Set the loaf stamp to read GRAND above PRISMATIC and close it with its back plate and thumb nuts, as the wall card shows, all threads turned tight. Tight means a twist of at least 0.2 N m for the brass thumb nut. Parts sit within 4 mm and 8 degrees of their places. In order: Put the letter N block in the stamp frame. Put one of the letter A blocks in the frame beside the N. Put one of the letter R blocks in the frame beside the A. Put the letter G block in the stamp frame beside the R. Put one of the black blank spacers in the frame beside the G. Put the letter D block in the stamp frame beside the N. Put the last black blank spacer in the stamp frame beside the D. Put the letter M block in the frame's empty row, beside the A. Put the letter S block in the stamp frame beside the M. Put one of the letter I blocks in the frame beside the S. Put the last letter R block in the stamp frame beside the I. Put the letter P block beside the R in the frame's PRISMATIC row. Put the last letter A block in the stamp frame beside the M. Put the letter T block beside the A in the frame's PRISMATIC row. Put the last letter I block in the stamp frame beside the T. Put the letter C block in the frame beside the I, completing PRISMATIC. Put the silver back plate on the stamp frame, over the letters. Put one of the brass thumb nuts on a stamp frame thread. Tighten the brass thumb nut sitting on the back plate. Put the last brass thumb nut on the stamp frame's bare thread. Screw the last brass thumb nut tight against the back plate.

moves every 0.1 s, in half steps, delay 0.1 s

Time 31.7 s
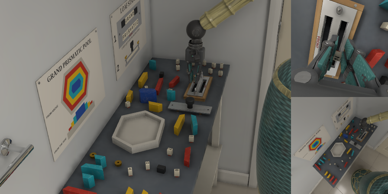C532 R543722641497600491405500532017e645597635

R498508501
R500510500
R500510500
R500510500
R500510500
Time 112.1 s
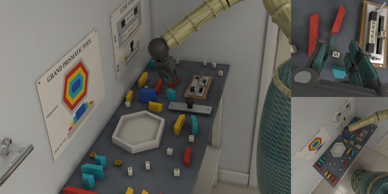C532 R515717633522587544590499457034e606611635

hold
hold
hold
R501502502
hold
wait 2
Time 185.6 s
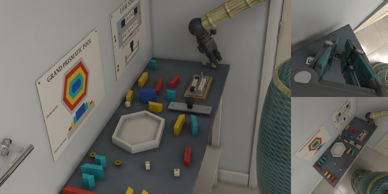C532 R576724693544587522547499412017e649614646

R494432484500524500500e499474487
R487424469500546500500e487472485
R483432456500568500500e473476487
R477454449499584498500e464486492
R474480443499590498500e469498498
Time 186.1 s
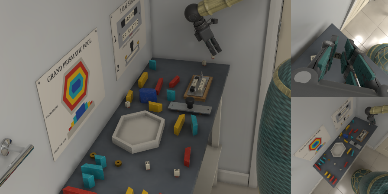C532 R573707686549587503508500400017e648608643

R473494441499594498500e480506501
R474498443497596500500e497506503
R474500443497594500500e513502502
R473500441498594501500e530498501
R471500443500596500500e543492497
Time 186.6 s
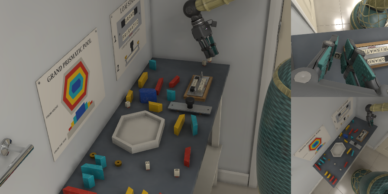C532 R566706670535587464429499430017e645607642

R471502443498596501500e553490494
R471510443498594501500e559488491
R474524446498592501500e559488489
R476536454498580501500e547490491
R481542466498562501500e533496495
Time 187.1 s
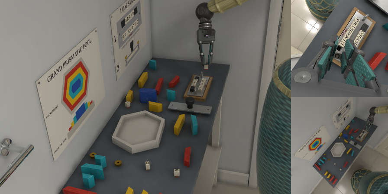C532 R559709656495586450400500509017e657604640

R487532479501538502500e520498499
R496520490501518502500e510500499
hold
R499504498
R499500498
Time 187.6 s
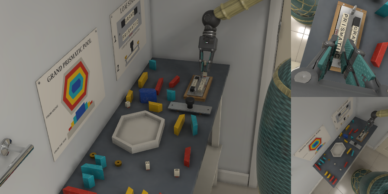C532 R557715652483586453405499533017e662603640

hold
hold
R499504498
R497508497
R497510497
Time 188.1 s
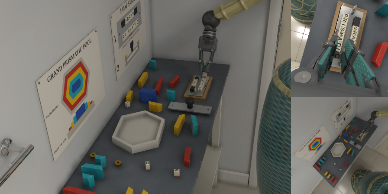C532 R557716652483586453405499532017e662603640

R499508498
R500508497
R499508496
R498508494
R498508494
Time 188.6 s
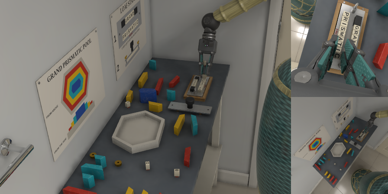C532 R556719651483586452405499532017e661604640

R499508498
R500508500
R499508498
R500510497
R500510497
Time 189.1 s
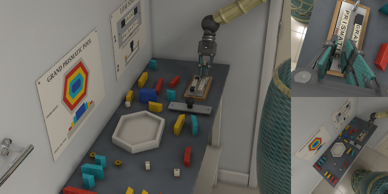C532 R556721651483586453405499532017e660605641

R500508500
R500508500
R500508500
R499506498
hold
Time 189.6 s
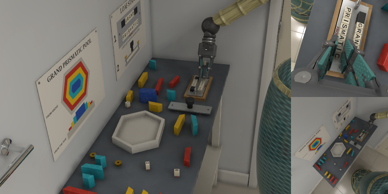C532 R556724651483586453405499532017e659606641

hold
R500500500
hold
hold
R499500498
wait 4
R500500500500500500510
R500500500500500500508
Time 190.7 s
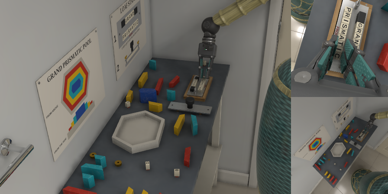C532 R556724651483586453405499532017e659606641

hold
hold
R499496498
R499490498
R499478496
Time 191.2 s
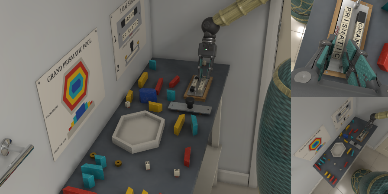C532 R556724651483586452405499532025e659606641

R494456484503500497500
R487440466507500496527
R472448434516500494500e475430453
R460470405525500492500e446414438
R453488385531500489500e423412429
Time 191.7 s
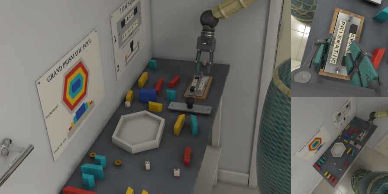C532 R553713643485589458405499533051e657595634

R449496377532500488500e424432439
R449500374532500488500e424454452
R450500379531500489500e417460450
R453500387529500491500e403450425
R459498404525500492500e400444406
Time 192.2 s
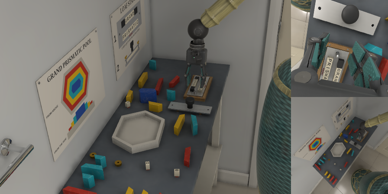C532 R540712611495599486405500532052e635577618

R476498436515500495500
R489500469506500498500
hold
hold
hold
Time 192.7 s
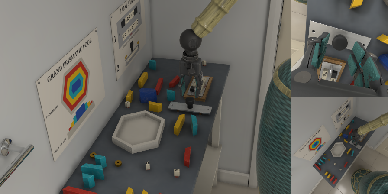C532 R534712596500600499405500532052e619568602

hold
R500504500
R499510498
R499522498
R499536498
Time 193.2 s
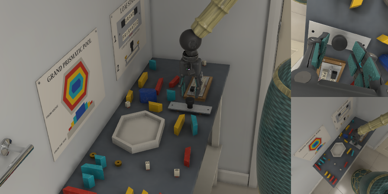C532 R534713596500600499405500532052e618569602

R500542500
R500540500e473512505
R500526500e481510506
R500514500e490504501
Re497500500
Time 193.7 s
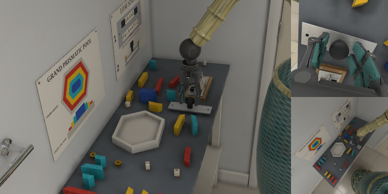C532 R533722596500600499405500532052e611572603

hold
hold
R500500500501500502474
hold
R499500498500500500500
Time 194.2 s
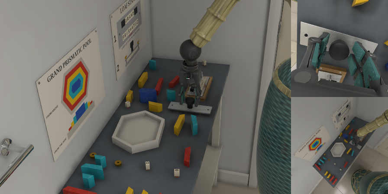C532 R533723596499600499405500532046e611572603

hold
hold
hold
R500492500
R500478500
R501452502500496500500e541488504
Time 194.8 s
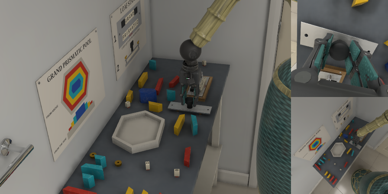C532 R533722596499600499405500532037e611572603

R505432509500488500500e561488513
R512430532500468500500e577502534
R517444554500448500500e586524560
R523470575500428500500e588550580
R528488590500412500500e584566588
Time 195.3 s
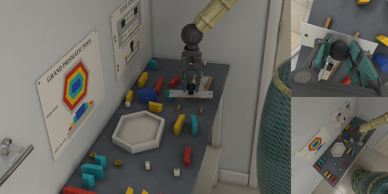C532 R536707602499600499400499509037e628572610

R529498591502408499500e579572585
R530500590502410499500e573572572
R529500589502410499500e569570562
R528502587500412500500e563568554
R523512575500424500500e548560543
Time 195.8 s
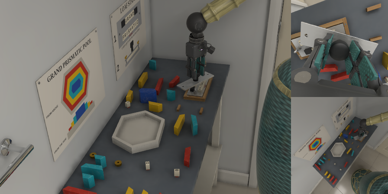C532 R544706627500600499427499431037e650591632

R518524561503440500500e530550532
R510524536503462500500
R503518513500482500500
R500508500
R500502497
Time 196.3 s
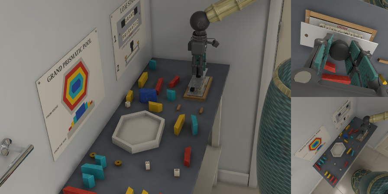C532 R548711641500600499467499406037e658603640

hold
hold
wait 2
R499498498
R497498497
hold
